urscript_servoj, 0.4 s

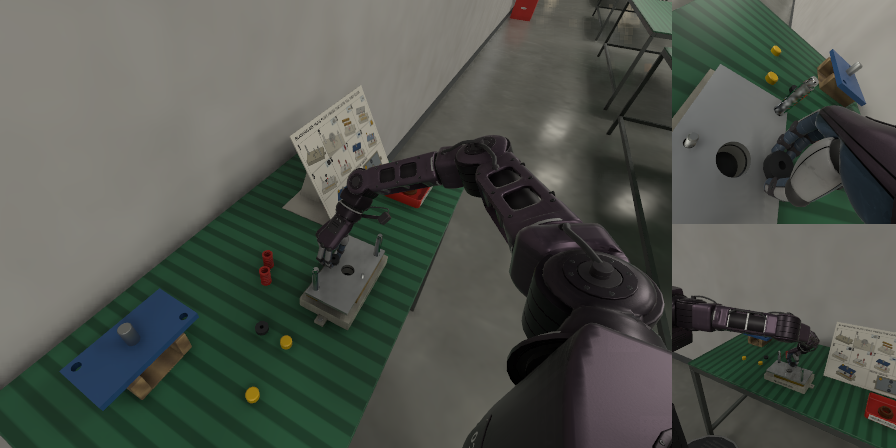R joints 76 72 -109 74 140 -52 -94, 429 -381 869, -1 0 -100, 36 93 -1, 21, tips 11 22 104, 20 55 105, 5 55 106, -9 36 47, -18 35 43. Torso joints 715. Base. Camera 226 103 1493, 28 -67 -69, -90 -43 5
servoj([1.3226, 1.2606, -1.9029, 1.2897, 2.4409, -0.9022, -1.6479])
rq_move(190)
set_thumb([0.011, 0.022, 0.104])
set_index([0.020, 0.055, 0.105])
set_middle([0.005, 0.055, 0.106])
set_ring([-0.009, 0.036, 0.047])
set_little([-0.018, 0.035, 0.043])
set_torso([0.715])
set_base([0.000, 0.000, 0.0000])

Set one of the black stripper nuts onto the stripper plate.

servoj([1.3416, 1.3709, -1.9456, 1.5030, 2.3167, -0.5662, -1.2192])
rq_move(236)
set_thumb([0.017, 0.046, 0.095])
set_index([0.018, 0.043, 0.101])
set_middle([0.005, 0.043, 0.101])
set_base([0.000, 0.000, 0.0001])
